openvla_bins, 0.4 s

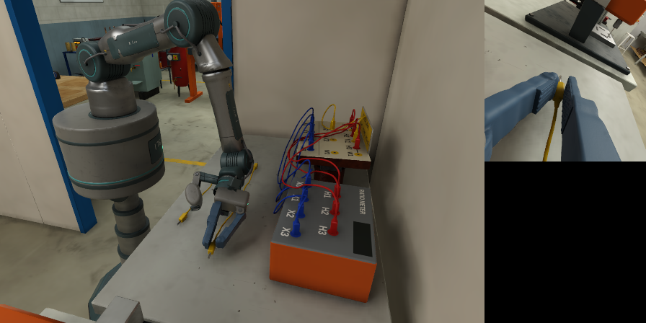R -73 185 699, -24 73 -64, -97 -22 11, 11. Base. Camera 532, -2 -89 -46

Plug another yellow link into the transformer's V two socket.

147 51 119 135 147 133 0 128 128 128
